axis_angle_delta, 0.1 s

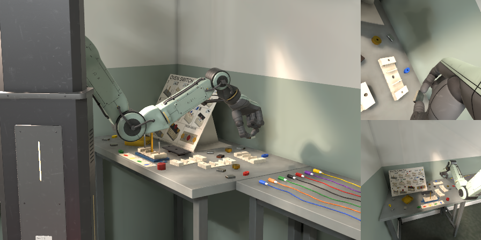R 363 -600 103, -17 -31 -94, 82 -56 4, 11, tips 22 34 129, 24 76 131, 8 54 76, -13 52 68. Base. Camera -1642 -491 545, 98 7 -19, 7 -100 0

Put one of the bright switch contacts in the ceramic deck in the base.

position: 2.6 6.0 0.7; rotation: -0.28 0.25 -0.93 3.8; gripper: 0.0; thumb: 0.0 0.4 -0.2; index: 0.1 -0.5 -0.3; middle: 0.0 0.0 0.0; ring: 0.0 0.0 0.0
base: 0.0 0.0 0.0
